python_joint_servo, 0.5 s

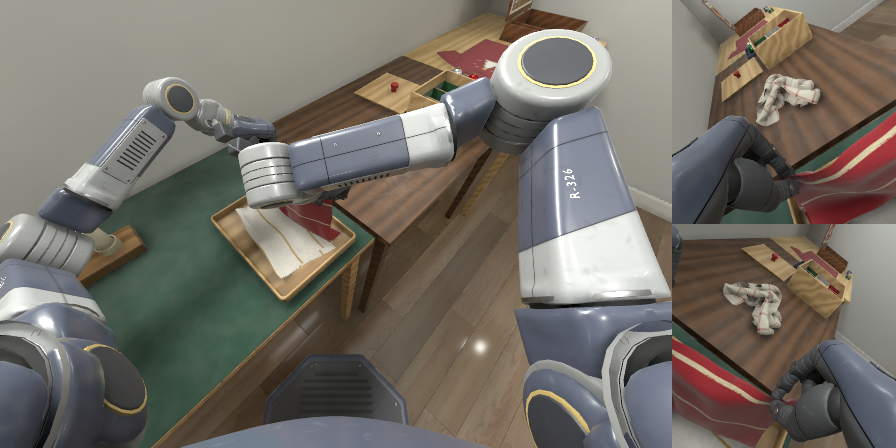R joints -4 106 -103 94 70 -102 134, 457 30 147, 14 2 -99, 80 -59 10, 0, tips 17 40 123, 21 53 124, 7 45 63, -10 43 56, -22 42 51. L joints 44 74 -69 76 90 -67 -21, 591 161 132, -1 -14 -99, -68 73 -10, 0, tips 15 -37 125, 17 -51 126, 7 -45 62, -10 -43 56, -22 -42 50. Torso joints 466. Base. Head 0 55. Camera 106 1 556, 57 0 -82, 0 -100 0
right.servo_j([-0.071, 1.853, -1.792, 1.649, 1.222, -1.779, 2.331])
right.gripper.move(0.000)
right.move_thumb(0.017, 0.040, 0.123)
right.move_index(0.021, 0.053, 0.124)
right.move_middle(0.007, 0.045, 0.063)
right.move_ring(-0.010, 0.043, 0.056)
right.move_little(-0.022, 0.042, 0.051)
left.servo_j([0.773, 1.299, -1.207, 1.322, 1.562, -1.171, -0.371])
left.gripper.move(0.000)
left.move_thumb(0.015, -0.037, 0.125)
left.move_index(0.017, -0.051, 0.126)
left.move_middle(0.007, -0.045, 0.062)
left.move_ring(-0.010, -0.043, 0.056)
left.move_little(-0.022, -0.042, 0.050)
torso.move(0.466)
base.move(0.000, 0.000, 0.000)
head.move(0.000, 0.959)

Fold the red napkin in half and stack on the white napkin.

right.servo_j([-0.224, 1.735, -1.864, 1.608, 1.191, -1.783, 2.471])
right.move_thumb(0.017, 0.054, 0.117)
right.move_index(0.020, 0.038, 0.118)
right.move_middle(0.007, 0.045, 0.064)
right.move_little(-0.021, 0.041, 0.052)
left.servo_j([0.927, 1.172, -1.267, 1.425, 1.521, -1.158, -0.450])
left.move_thumb(0.017, -0.062, 0.116)
left.move_index(0.021, -0.030, 0.116)
left.move_middle(0.007, -0.045, 0.063)
left.move_ring(-0.010, -0.042, 0.056)
